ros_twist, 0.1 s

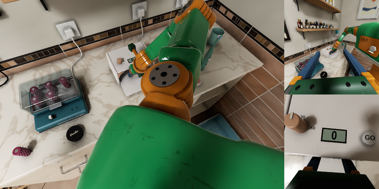R 252 -464 825, 33 -31 -89, -71 -71 -1, 50. L 349 81 1152, -16 -98 -7, -98 15 13, 80. Camera 74 -63 1399, 16 -45 -88, -94 -33 0

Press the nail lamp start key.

right_twist: {linear: {x: -0.013, y: 0.011, z: 0.010}, angular: {x: 0.00, y: 0.00, z: 0.00}}
right_gripper: {position: 0.050}
left_twist: {linear: {x: 0.000, y: 0.000, z: 0.000}, angular: {x: 0.00, y: 0.00, z: 0.00}}
left_gripper: {position: 0.080}
